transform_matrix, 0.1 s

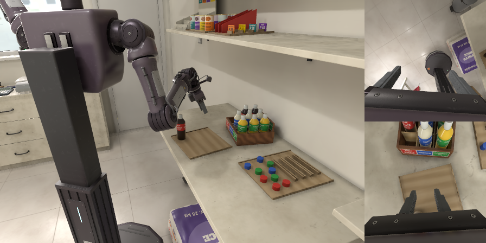R 410 -398 188, 20 -32 -93, -86 -51 -1, 40. L 432 299 507, 0 0 -100, 0 -100 0, 110. Base. Camera -700 -607 647, 87 26 -42, 27 -96 -4
right matrix: 0.471 -0.859 0.201 0.410 -0.796 -0.512 -0.322 -0.398 0.379 -0.008 -0.925 0.188; gripper: 0.040
left matrix: 1.000 -0.001 -0.002 0.432 -0.001 -1.000 -0.001 0.299 -0.002 0.001 -1.000 0.507; gripper: 0.110
base: 0.000 0.000 0.000

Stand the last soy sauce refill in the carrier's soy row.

right matrix: 0.528 -0.821 0.218 0.403 -0.765 -0.571 -0.299 -0.346 0.370 -0.009 -0.929 0.189
left matrix: 1.000 -0.001 -0.001 0.432 -0.001 -1.000 0.000 0.299 -0.001 0.000 -1.000 0.507
